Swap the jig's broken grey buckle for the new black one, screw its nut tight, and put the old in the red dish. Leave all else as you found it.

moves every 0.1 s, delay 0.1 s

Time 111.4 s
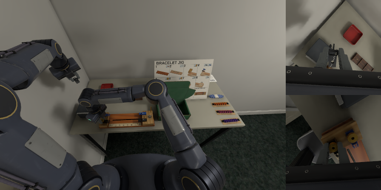C549 R436657329500600500539501592019e514588328 L404603367486592537576486563023e433534272 E497550

R501500499500555500500
R501500499500557500500e498492496
R501500499500558500500
R501500499500559500500e498493496
R501500499500558499500
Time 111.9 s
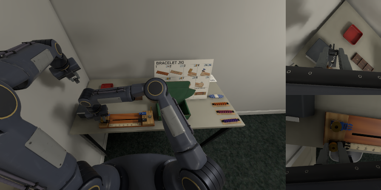C549 R436657329499600500599501516019e513584327 L404603367486592537576486563023e433534272 E497550

R501500499500559499500
R501500499500558500500e497492495
R501500499500558500500
R501500499500558500500
R500500499500558500500
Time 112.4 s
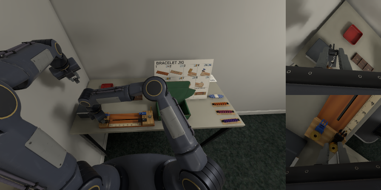C549 R436657329499600500563500422019e512579324 L404603367486592537576486563023e433534272 E497550

R500500499500559499500e495493493
R500500499500558500500
R500500499500559500500
R500500499500558500500
R500500499500559500500
